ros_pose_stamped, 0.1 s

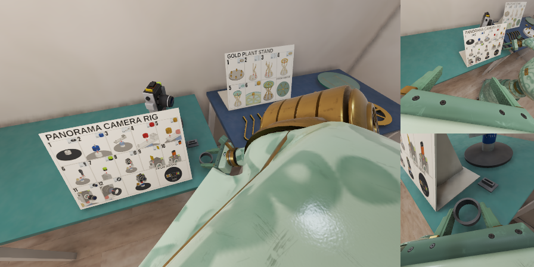R 268 -352 43, 77 17 -61, 27 -96 8, 56. L 490 312 411, 23 -73 -65, -96 -29 -2, 110. Base. Head -54 50. Camera 93 -61 621, 37 -52 -77, -81 -58 0
right_pose: {position: {x: 0.2680, y: -0.3520, z: 0.0430}, orientation: {x: -0.887, y: -0.142, z: -0.438, w: 0.025}}
right_gripper: {position: 0.0561}
left_pose: {position: {x: 0.4895, y: 0.3118, z: 0.4106}, orientation: {x: 0.725, y: -0.547, z: 0.342, w: 0.242}}
left_gripper: {position: 0.1100}
base: {forward: 0.0000, left: 0.0000, turn_left: 0.000}
head: {pan: -0.948, tilt: 0.881}

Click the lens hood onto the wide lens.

right_pose: {position: {x: 0.2949, y: -0.3710, z: 0.0676}, orientation: {x: -0.849, y: -0.288, z: -0.442, w: 0.003}}
right_gripper: {position: 0.0460}
left_pose: {position: {x: 0.4899, y: 0.3112, z: 0.4105}, orientation: {x: 0.725, y: -0.547, z: 0.342, w: 0.242}}
base: {forward: -0.0002, left: 0.0000, turn_left: 0.000}
